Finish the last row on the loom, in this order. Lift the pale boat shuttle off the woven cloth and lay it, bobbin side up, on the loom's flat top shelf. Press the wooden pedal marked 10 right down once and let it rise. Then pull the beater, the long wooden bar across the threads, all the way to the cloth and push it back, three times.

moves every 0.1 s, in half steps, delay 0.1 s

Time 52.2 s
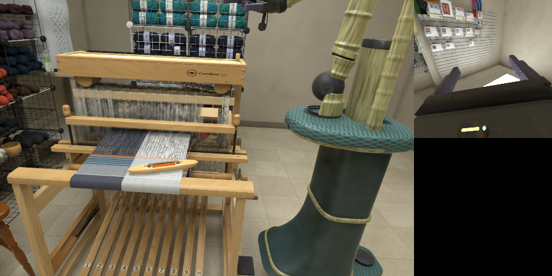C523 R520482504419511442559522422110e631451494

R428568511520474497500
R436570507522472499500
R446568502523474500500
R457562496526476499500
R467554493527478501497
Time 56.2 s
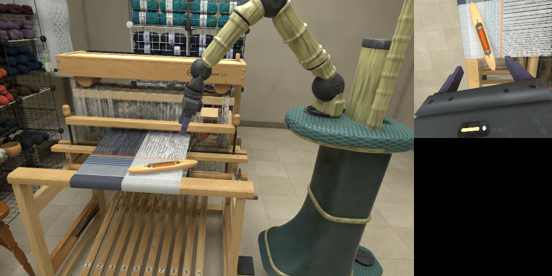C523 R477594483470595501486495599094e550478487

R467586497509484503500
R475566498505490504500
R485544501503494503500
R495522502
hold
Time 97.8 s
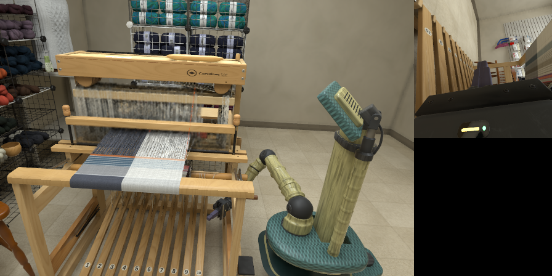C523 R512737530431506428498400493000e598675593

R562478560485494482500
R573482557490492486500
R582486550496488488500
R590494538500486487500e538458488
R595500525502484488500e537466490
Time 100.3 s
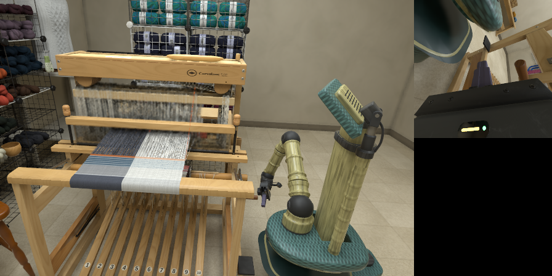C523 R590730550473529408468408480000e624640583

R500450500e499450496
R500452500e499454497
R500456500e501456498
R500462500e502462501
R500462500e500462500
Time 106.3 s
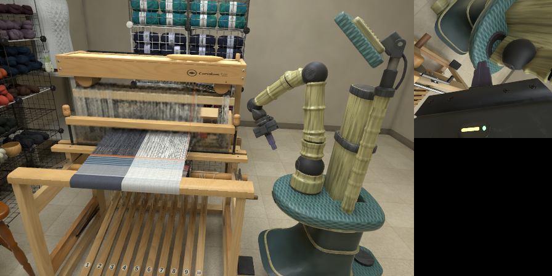C523 R587632533544580459577443472000e611539519

R470482494509468512500
R468480495509466512500
R465480496507466511500
R463482498507468511500
R460482499507468511500
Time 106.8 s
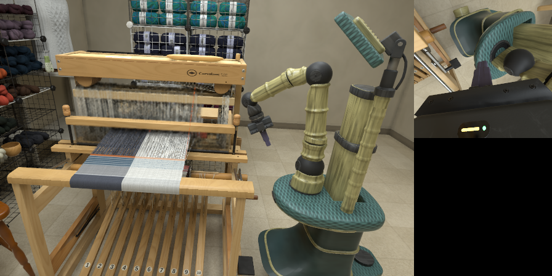C523 R578626532545587480588453494000e610538507

R458480498507466511500
R457480502507466511500
R454482503505466510500
R453482502505466510500
R452480504505466510500
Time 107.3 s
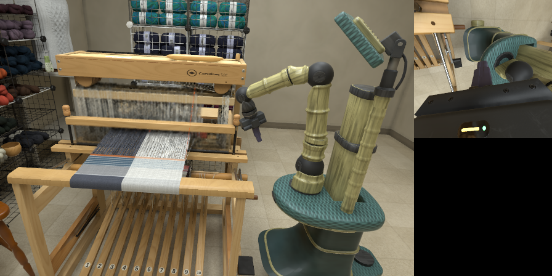C523 R566621532539592499590462521000e610538503

R453478502505466510510
R452478504506466508508
R450480504506466508512
R449480506505466510500
R449478506505466510508
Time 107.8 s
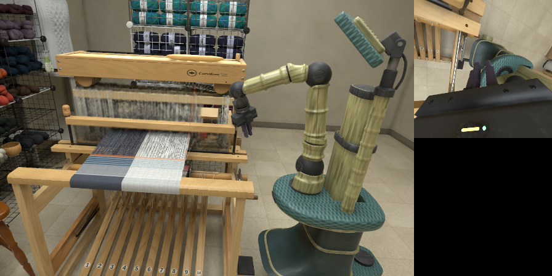C523 R552615533529595515582468548012e608538505

R449478507506466508500e492502523
R446480509506466506507
R446480509506466508500
R445478506504464508509
R445478511506464506500
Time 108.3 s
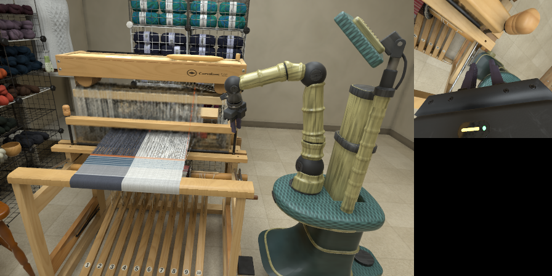C523 R537609535514595527564470571036e606538510

R445480517506466506508
R443482516506466506500
R444482521507466505510
R442484526508464503500
R443488531509464503511e477514541
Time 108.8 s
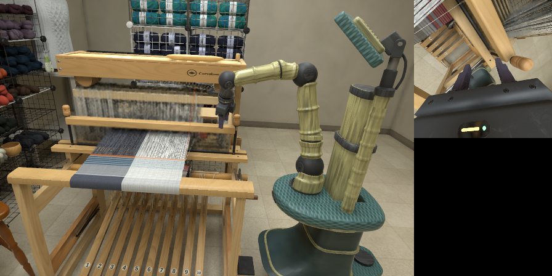C523 R522604540499594535539468586054e601541518

R441492534509466505500e477516541
R441494536509466503513e473518539
R441506541510468501500e471520541
R444516544510472501505e472522539
R458518534508480503500e479518529
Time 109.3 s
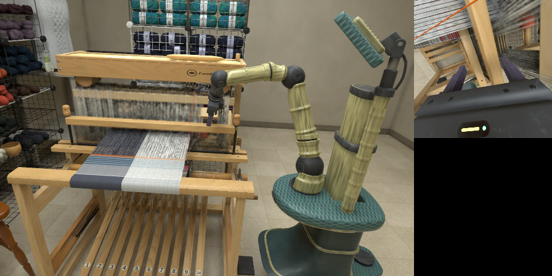C523 R507603549486590540513461591078e593545530

R476514521504488501500
R490506509
R497502503
hold
hold
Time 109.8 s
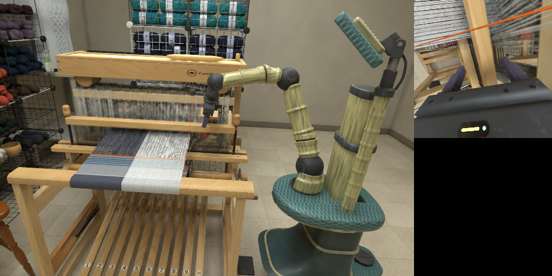C523 R501606555482589542504458591083e590548535

hold
hold
hold
hold
hold
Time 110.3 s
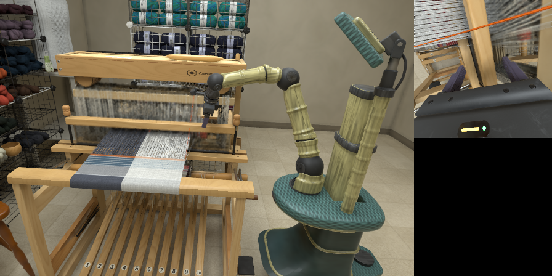C523 R501606555482589542504458591083e590548535

R498510506502500501496
R496522511502500501488
R491540518
R487554525
R486560529
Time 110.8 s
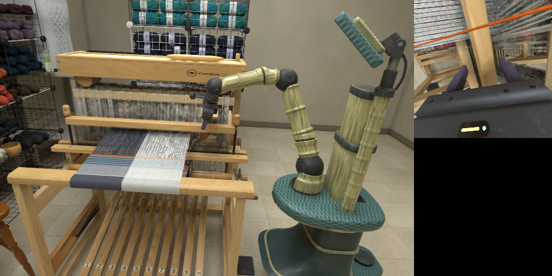C523 R499613558481588543504457590071e588550536

R488556528e482522532
R493542521
R493528513
R496512505
R499504502
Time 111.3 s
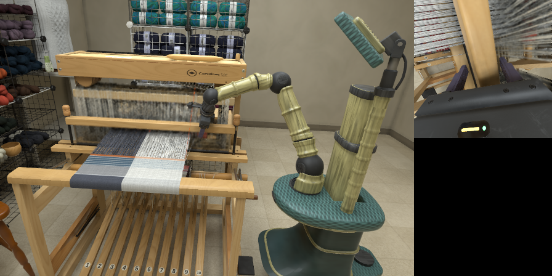C523 R497624564481589543505457590071e584554543

hold
R500498500500500500460
R500500500500500500460
R500500500500500500460
R502504494498500499490
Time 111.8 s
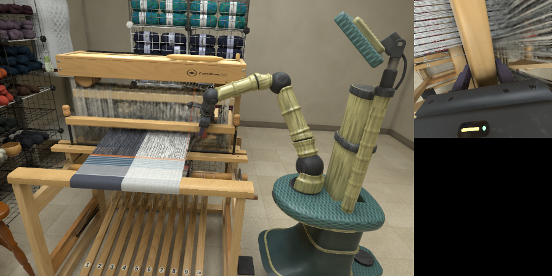C523 R497624564481588543505457590054e584554543

R502504494498500499490
R502504494498500499490
hold
hold
hold
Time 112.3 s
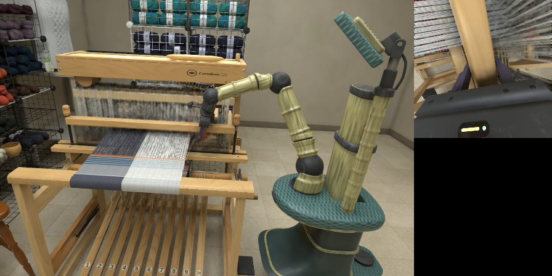C523 R497624564481589542505458590054e584555543

hold
R500500483
R501498468
R500494441
R499490419501498498500
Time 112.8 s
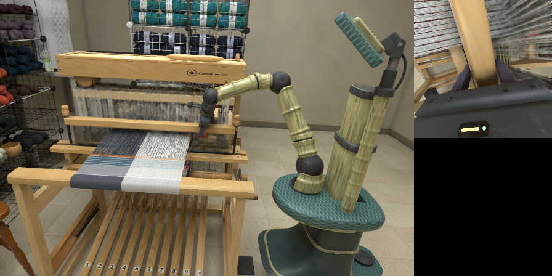C523 R497624562481589542506458591054e584554542

R497486399e487488464
R498484391e484490462
R497484389e483492458
R497484389e479494457
R497484389e477496458
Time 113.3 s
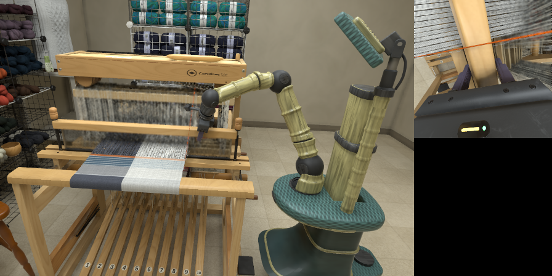C523 R495619535481589542506458591054e580551532

R497484389e474498459
R499484396e473502463
R498486408e475504468
R499492432
R501494456
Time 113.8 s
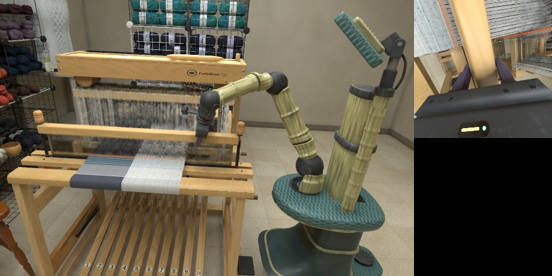C523 R494615510482589542506458591054e574551522

R502498477
R501502490
R502502501
R503506516
R503512546
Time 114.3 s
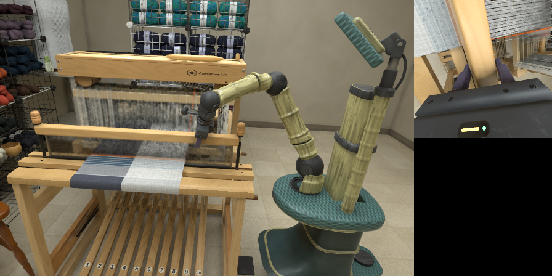C523 R494615508481589542506458591054e573551520

R505516572e520498533
R504520591e524500540
R505520599e524502540
R505522601e524504540
R505522601e520506541
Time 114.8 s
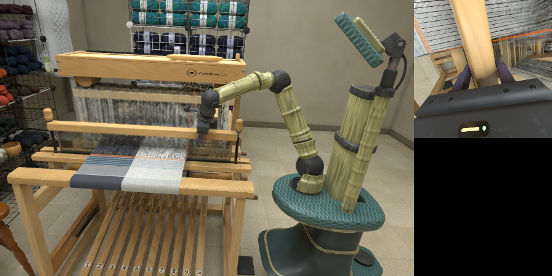C523 R495619531481589542505458591054e578551528

R505522601e517508542
R505522601e515512541
R505520595e512514538
R505518582e509514535
R503514558
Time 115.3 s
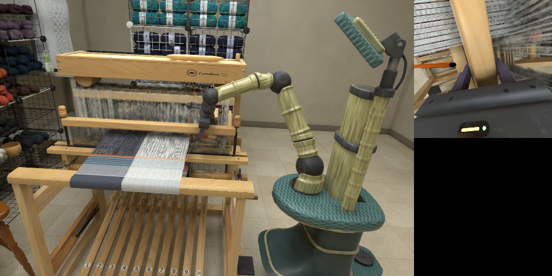C523 R496623558482589542505458591054e583553540

R501510534
R500506513
R499504502
R501502492
R500498477
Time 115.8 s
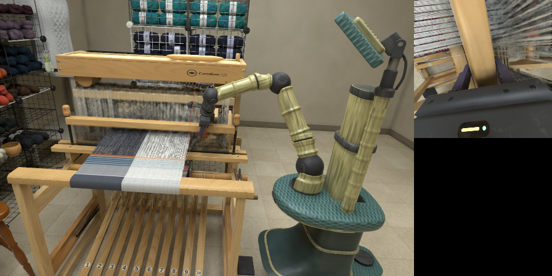C523 R497625565482589542505459591053e584555544

R498494444
R496488416
R496484397e489486460
R496484391e486488461
R497482387e483490458
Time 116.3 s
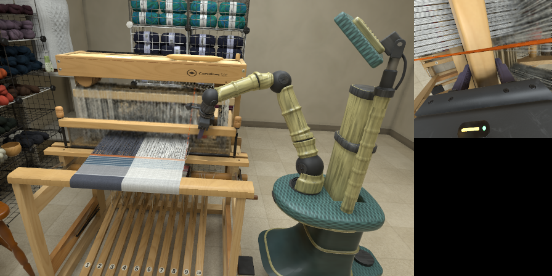C523 R496621547482589542506458591054e582552537

R495482386e480492455
R495482386e477496456
R497482389e474498459
R497484395e473500461
R497486406e475504464
